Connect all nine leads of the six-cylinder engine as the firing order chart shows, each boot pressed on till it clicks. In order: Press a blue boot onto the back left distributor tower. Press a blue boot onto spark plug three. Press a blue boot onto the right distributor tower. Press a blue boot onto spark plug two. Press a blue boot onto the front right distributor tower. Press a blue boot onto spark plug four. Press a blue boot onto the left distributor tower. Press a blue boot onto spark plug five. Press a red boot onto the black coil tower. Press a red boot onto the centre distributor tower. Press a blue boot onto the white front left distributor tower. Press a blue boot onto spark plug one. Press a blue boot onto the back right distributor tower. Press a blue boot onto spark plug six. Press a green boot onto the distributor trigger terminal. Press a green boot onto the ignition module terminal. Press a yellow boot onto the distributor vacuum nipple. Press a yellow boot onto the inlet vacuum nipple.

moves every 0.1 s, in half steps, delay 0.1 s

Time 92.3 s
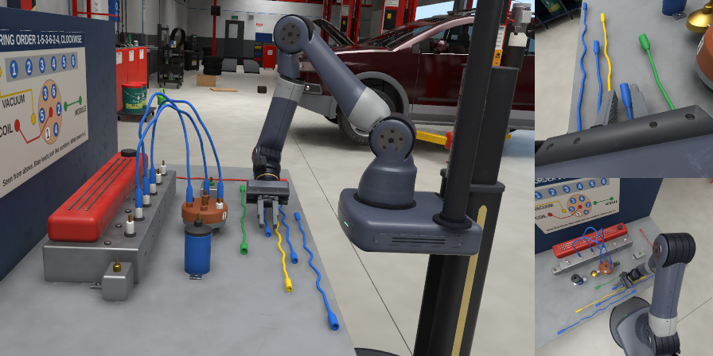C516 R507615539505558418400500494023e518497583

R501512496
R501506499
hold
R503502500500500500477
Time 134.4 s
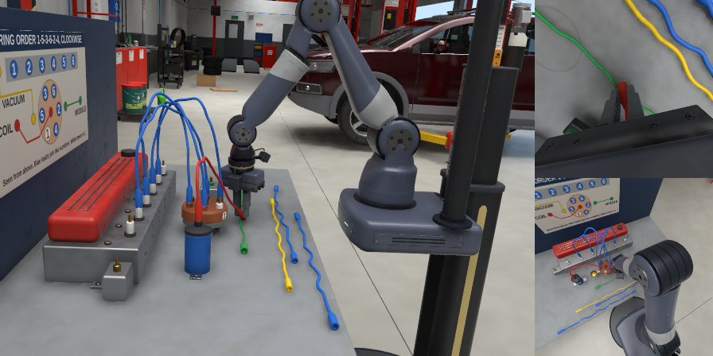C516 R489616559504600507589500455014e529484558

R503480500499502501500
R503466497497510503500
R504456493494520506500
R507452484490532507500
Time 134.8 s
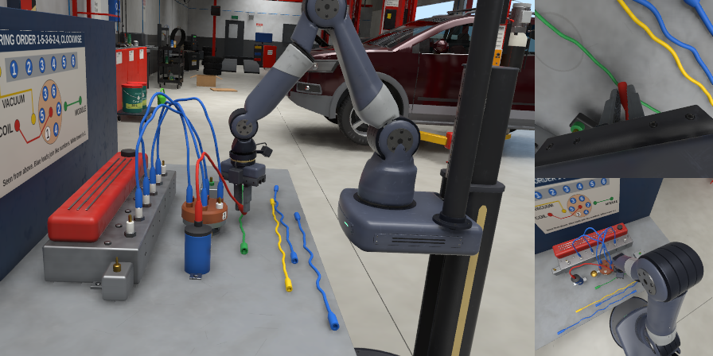C516 R489610559503600506587500450014e532481558

R507452476487542507500
R504454470487546510500
R502452463488548513500
R501454462488546516500
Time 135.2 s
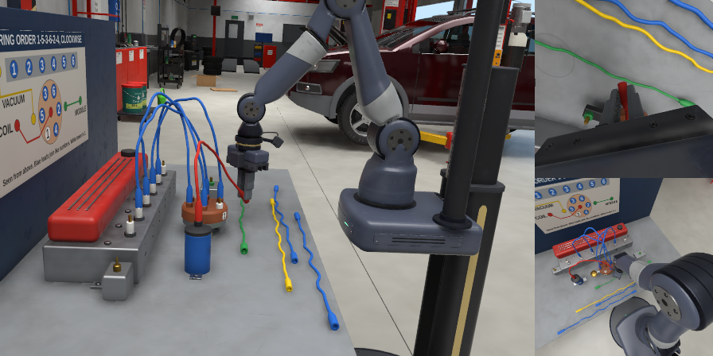C516 R490600553496600497566500425014e543475559

R496456460488546519500
R494458461489548520500
R489460462492546520500
R484464465493546521500
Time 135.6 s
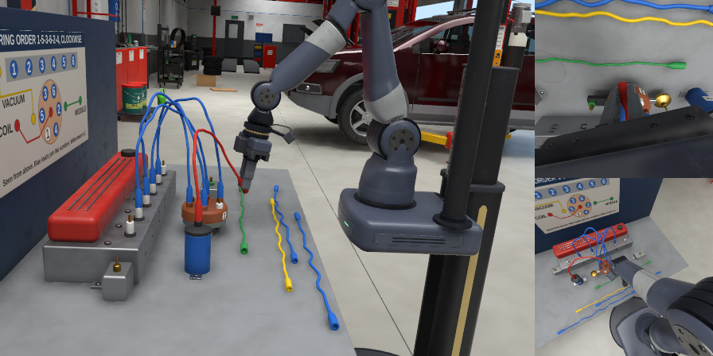C516 R489589543478597493531501405014e558469557

R480466469493546524500
R477470475496546524500
R471474481499544527500
R467482485502542527500
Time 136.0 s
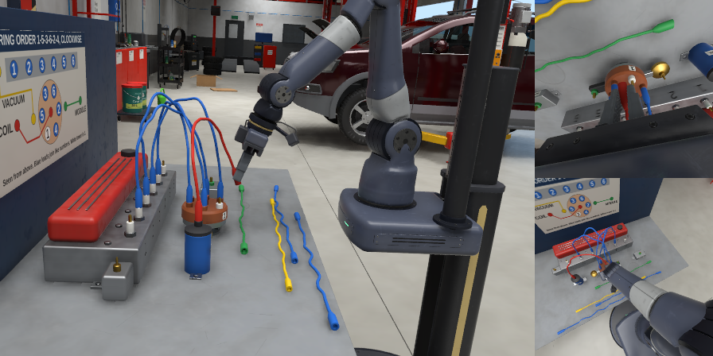C516 R484583537461592500501501400014e563468555

R466486489502544527500
R459492499503542525500
R452496507506540525500
R449506512508534521500
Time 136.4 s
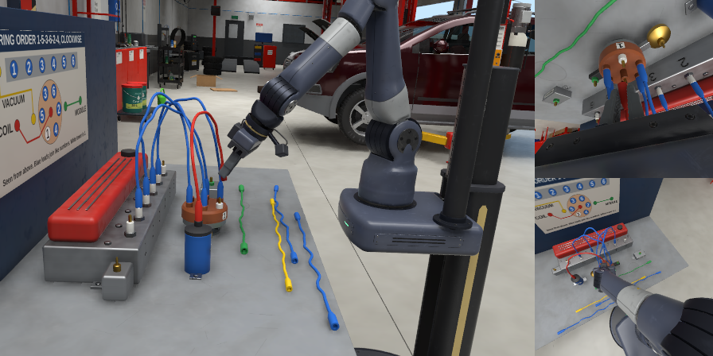C516 R476581536447583517470500405014e560469550

R451514517506526517500
R465516513502514510500
R483512509502506504500
R494508506
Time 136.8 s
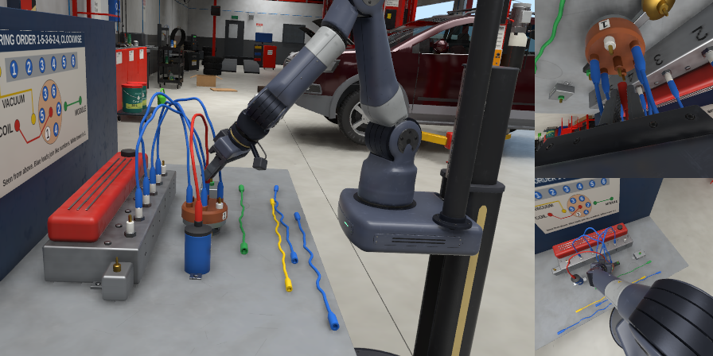C516 R467584538442577529455500411014e550473545

hold
hold
hold
R501502501
R501506501
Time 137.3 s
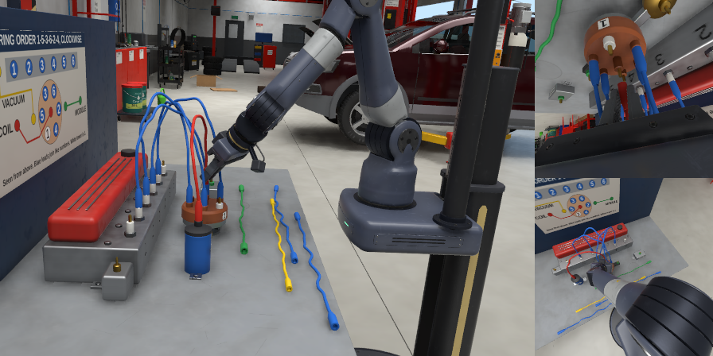C516 R466585538442576530454500411014e548474544

R501512501499500499500
R501518501
R501522501
R501522501
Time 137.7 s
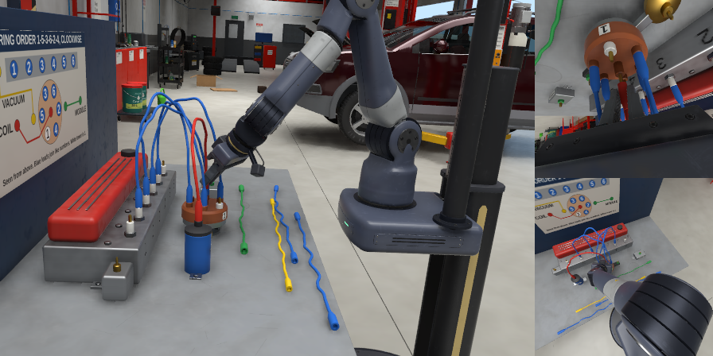C516 R466588538443577529454500411014e546475544

R501524501
R503526500
R503522500
hold
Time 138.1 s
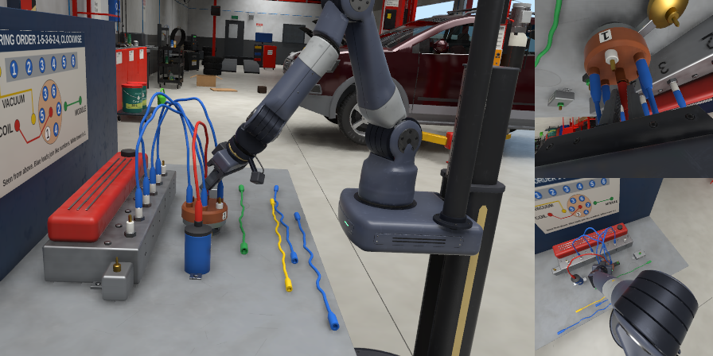C516 R466592538442576530454500411014e543477542

R501508501
R501504501
R501498501
R503494500
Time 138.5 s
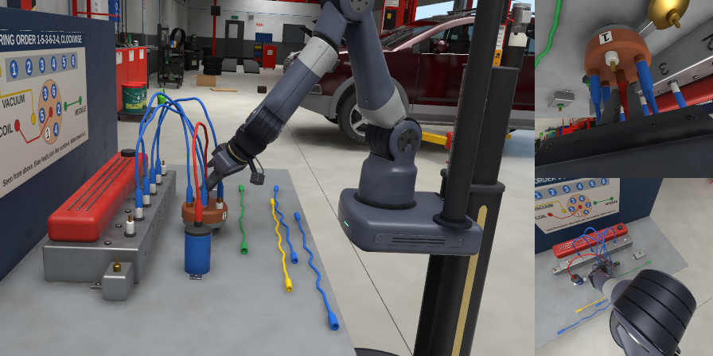C516 R466592538443576529454500411014e543477542

R503492500
hold
hold
R503492500500500500510
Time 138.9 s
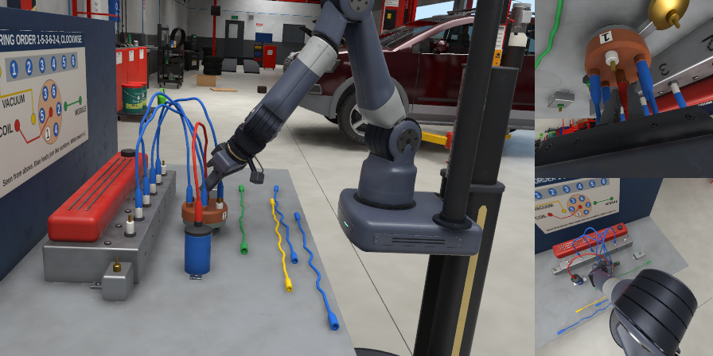C516 R466592538443577529454500411014e543477542

hold
hold
hold
R503496500
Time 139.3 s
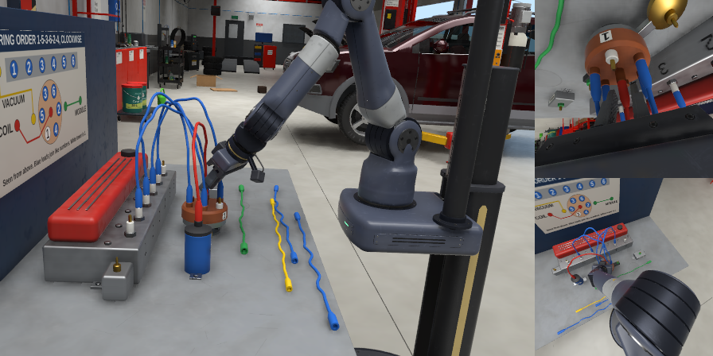C516 R467591538443577529454500411024e544477542

R510488498
R522474491500498500500
R536458485
R546450483497492494500
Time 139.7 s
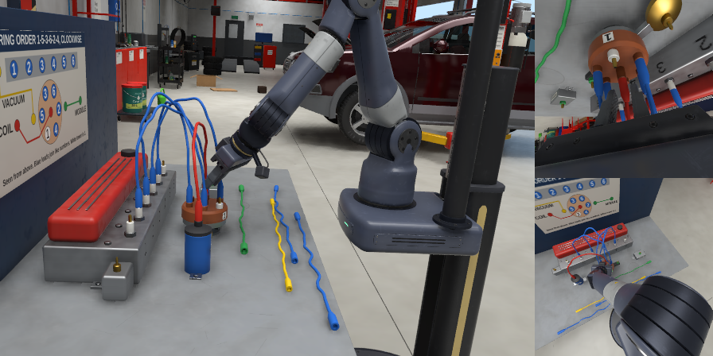C516 R470587537443577529455500411024e547475543

R552454486493482487500
R554466490491474480500
R551480496492468473500
R545490502494462469500
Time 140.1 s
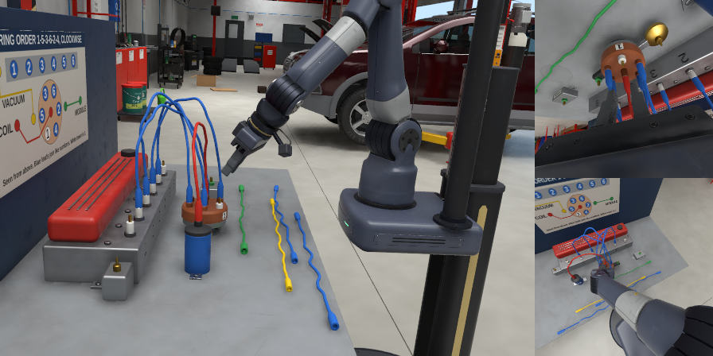C516 R481578534449584517469500405024e562468550

R540496505492460468500
R538498503495460468500
R537500505498462468500
R537504508501460467500
